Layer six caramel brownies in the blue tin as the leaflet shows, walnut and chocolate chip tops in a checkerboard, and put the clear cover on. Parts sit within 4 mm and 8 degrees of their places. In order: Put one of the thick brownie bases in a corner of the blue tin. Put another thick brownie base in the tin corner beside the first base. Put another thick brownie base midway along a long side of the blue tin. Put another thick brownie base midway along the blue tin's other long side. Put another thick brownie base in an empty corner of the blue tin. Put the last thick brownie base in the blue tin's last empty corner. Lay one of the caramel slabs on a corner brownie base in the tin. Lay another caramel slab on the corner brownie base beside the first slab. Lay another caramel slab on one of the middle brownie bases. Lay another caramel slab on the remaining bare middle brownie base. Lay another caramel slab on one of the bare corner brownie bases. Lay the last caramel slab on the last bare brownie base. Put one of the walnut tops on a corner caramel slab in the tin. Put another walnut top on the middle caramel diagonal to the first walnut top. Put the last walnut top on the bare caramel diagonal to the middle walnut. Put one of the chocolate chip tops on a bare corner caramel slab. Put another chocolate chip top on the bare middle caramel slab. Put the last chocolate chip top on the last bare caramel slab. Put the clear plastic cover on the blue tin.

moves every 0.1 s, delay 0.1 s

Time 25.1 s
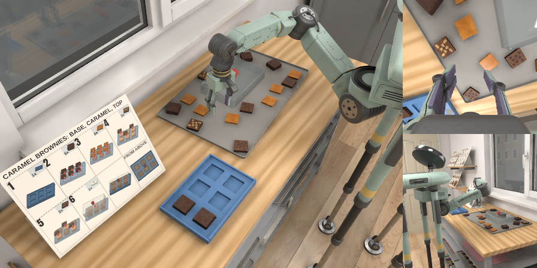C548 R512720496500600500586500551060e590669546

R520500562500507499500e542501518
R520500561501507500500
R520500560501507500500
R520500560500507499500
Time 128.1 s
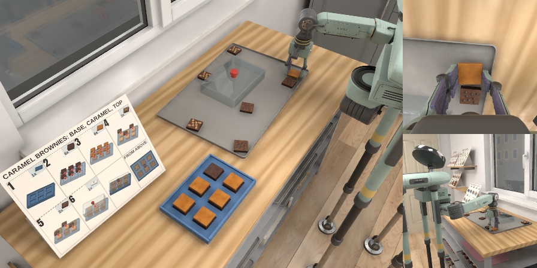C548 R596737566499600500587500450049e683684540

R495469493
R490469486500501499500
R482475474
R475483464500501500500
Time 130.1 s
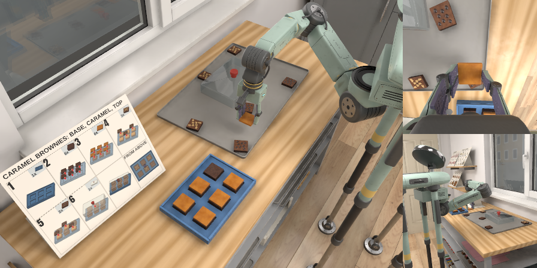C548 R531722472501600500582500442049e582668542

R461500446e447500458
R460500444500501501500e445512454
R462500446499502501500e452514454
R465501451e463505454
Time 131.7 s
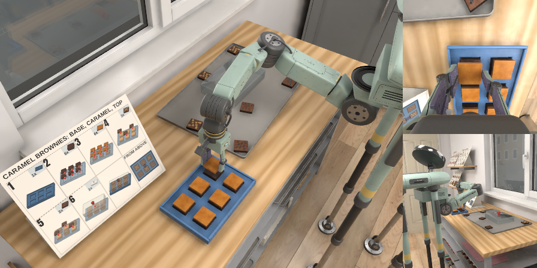C548 R503730432500600500579500439049e550674509

R500508499
R500511499
R500511500
R500509501
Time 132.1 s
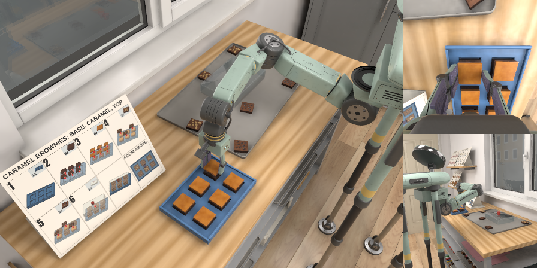C548 R503734432500600500579500439049e550676510

R500507500
R500504500
R500503500
hold
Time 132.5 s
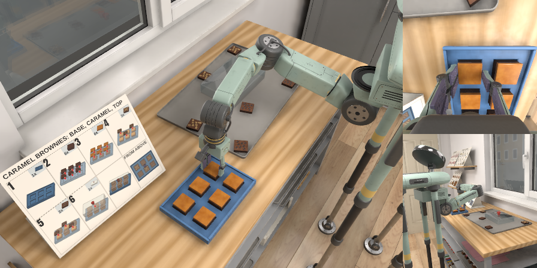C548 R503736432500600500579500439049e550677510

hold
R499501500500500500515
R500501500500500500510
hold
R500500500
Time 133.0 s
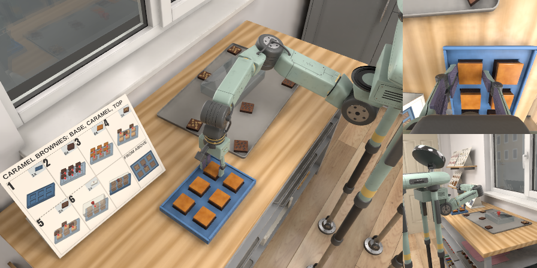C548 R503736432500600500579500439060e550677510

hold
hold
R500496500
R500492500
R500487500
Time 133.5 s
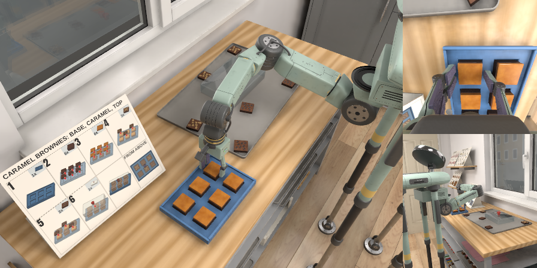C548 R503735432500600500579500439060e550676510

R500484502
R498482507500499500500
R496482515500498500500
R492485528500496500500
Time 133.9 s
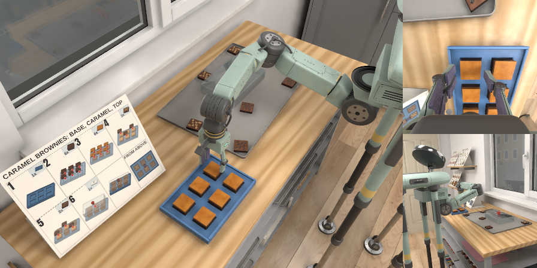C548 R503728434500600500580500440060e551673511

R488490539500495500500
R485496549500494500500
R484499555500493500500
R483500559500492500500
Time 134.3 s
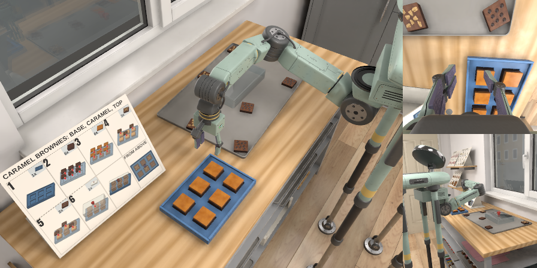C548 R498725452500600500584500446060e557674521

R482500561501492500500
R483500558501493500500
R485501553501493500500
R487503545500494500500
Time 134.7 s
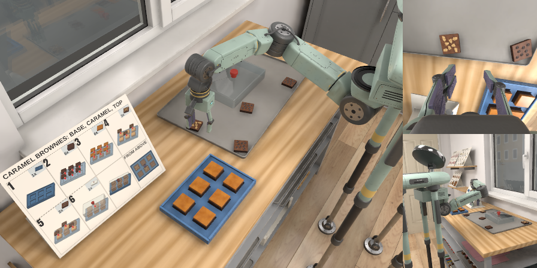C548 R491724476500600500590500456060e564676530

R490506533500496500500
R494510519501498500500
R497513510
R499513503
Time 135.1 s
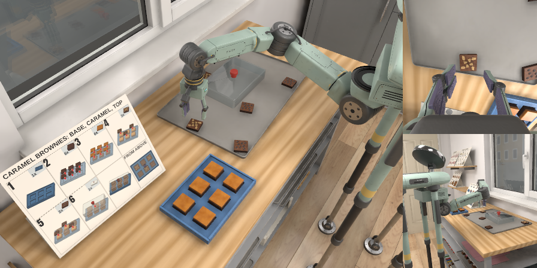C548 R487728489500600500592500461060e565679533

R500511501
R500508500
hold
R500502499
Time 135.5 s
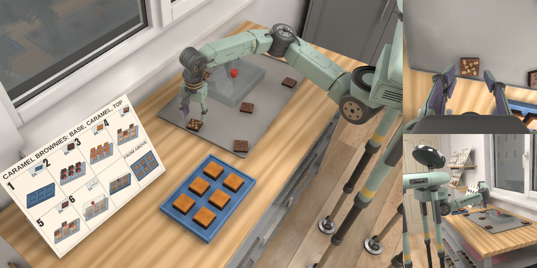C548 R487732489500600500592500461060e565681533

hold
hold
hold
R500506501500499500500
R500512501
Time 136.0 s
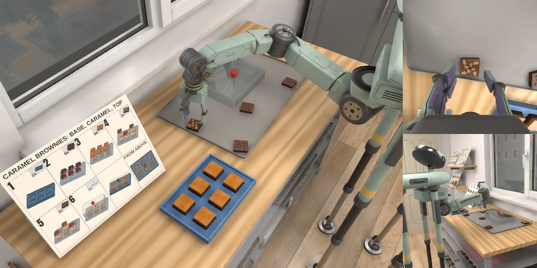C548 R487732489500600500592500461060e565681533

R500517501
R500517500
R500514500
R501510500
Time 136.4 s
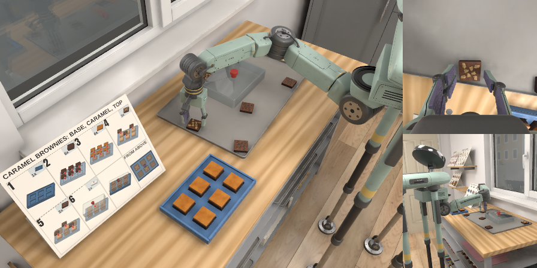C548 R487739489500600500592500461060e565684534

R500506500
R500504500
hold
hold
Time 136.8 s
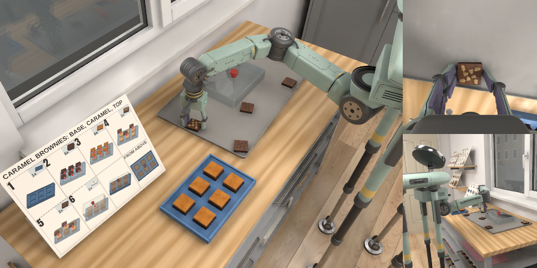C548 R487741489500600500592500461060e565685534

R500499500499500500486
hold
R500500500500500500500
hold
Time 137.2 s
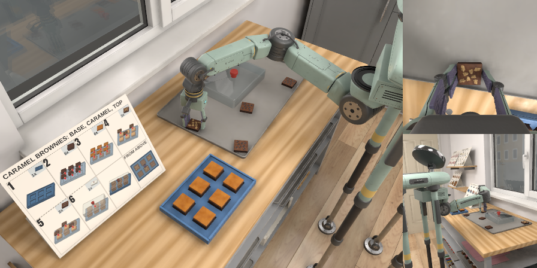C548 R487741489500600499592500461050e565685535

hold
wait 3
R500494500
R500486500
R500475500
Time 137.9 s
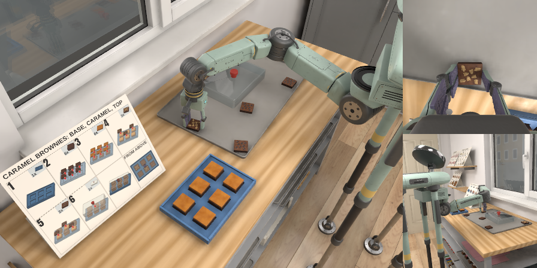C548 R487740489500600500592500461049e565684534

R500468498
R499465492
R498466484500501500500
R498472469500503500500
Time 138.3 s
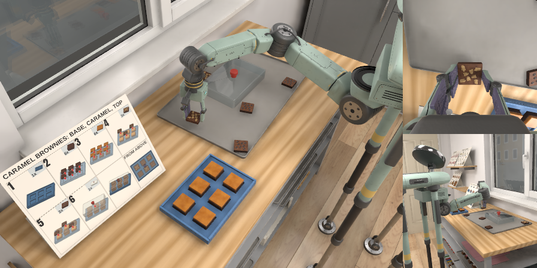C548 R487727487500600500592500461049e564677531

R497480457501504500500
R496491446501504500500
R495497440500505500500
R494500435499505500500
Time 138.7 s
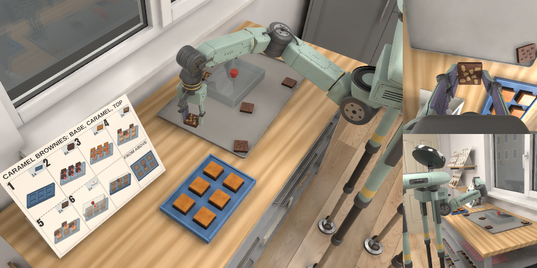C548 R485720468500600501590500456049e556673519

R494500434499505500500
R495500435500505500500
R495500436500505501500
R495500434500505501500
